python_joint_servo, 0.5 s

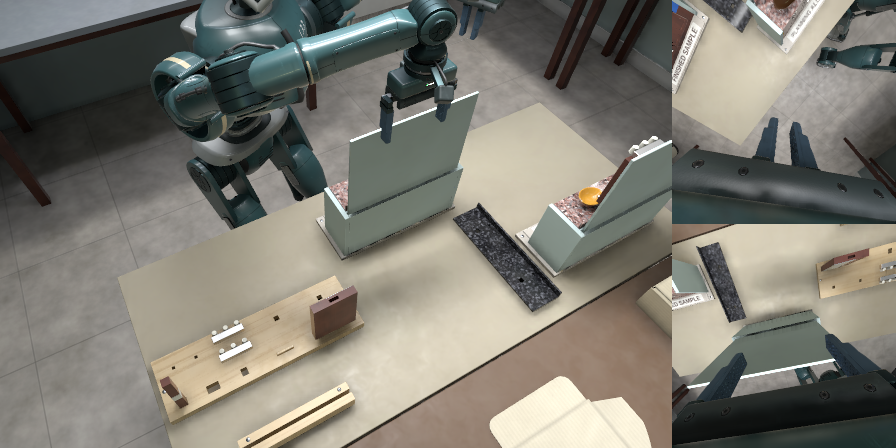R joints 129 13 -105 68 -53 100 -101, 479 -56 425, 1 0 -100, -43 -90 0, 110. L joints 126 65 -96 100 111 -113 -51, 398 342 380, 0 -1 -100, -100 0 0, 18. Torso joints 382. Base. Camera 764 -686 1039, -35 48 -81, 81 59 0
right.servo_j([2.259, 0.231, -1.829, 1.189, -0.924, 1.744, -1.771])
right.gripper.move(0.110)
left.servo_j([2.193, 1.126, -1.669, 1.743, 1.938, -1.975, -0.888])
left.gripper.move(0.018)
torso.move(0.382)
base.move(0.000, 0.000, 0.000)

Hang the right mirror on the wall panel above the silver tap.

right.servo_j([2.278, 0.581, -1.913, 1.417, -1.013, 1.734, -1.918])
left.servo_j([2.195, 1.123, -1.668, 1.739, 1.939, -1.978, -0.889])
torso.move(0.380)
